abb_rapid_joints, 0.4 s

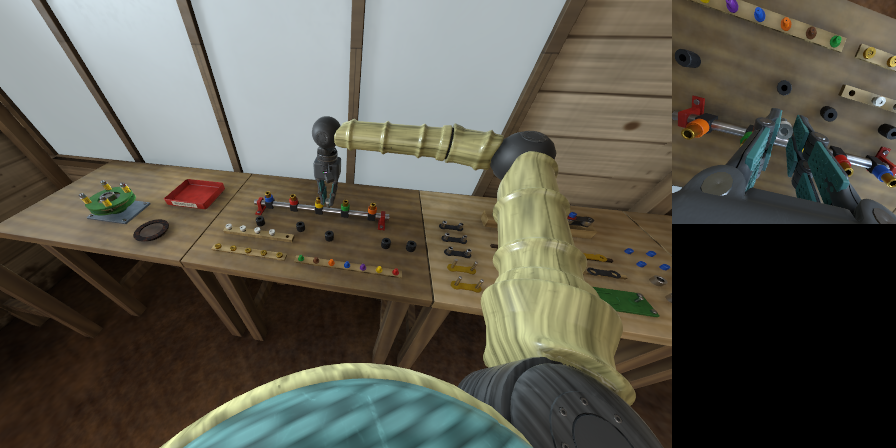R joints 99 51 82 102 95 87 -97, 759 -261 169, 1 1 -100, 54 84 1, 19. Torso joints 667. Head -22 43. Camera 127 -32 671, 67 -28 -69, -38 -93 0
MoveAbsJ [99.0,51.3,81.9,101.7,95.2,87.3,-97.2], vmax, fine, tool0;
g_MoveTo 18.7;
Set_torso [667.2];
Set_head [-22.3,43.3];

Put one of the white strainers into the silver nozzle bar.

MoveAbsJ [99.8,59.4,81.9,100.9,94.8,89.0,-105.8], vmax, fine, tool0;
g_MoveTo 14.2;
